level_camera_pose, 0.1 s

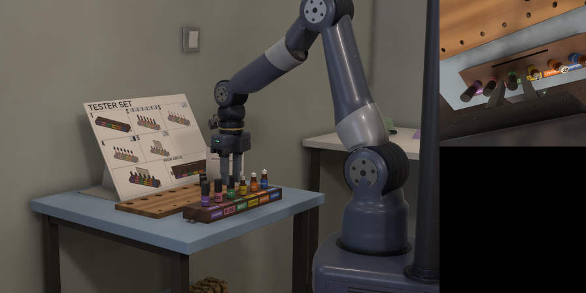R 28 356 1617, 0 100 0, 64 0 77, 36. Base. Camera 1240, 0 16 99, 100 0 0
R507589654500600500564500577036 B500500500

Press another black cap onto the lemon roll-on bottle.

R507581656500600500564500577036
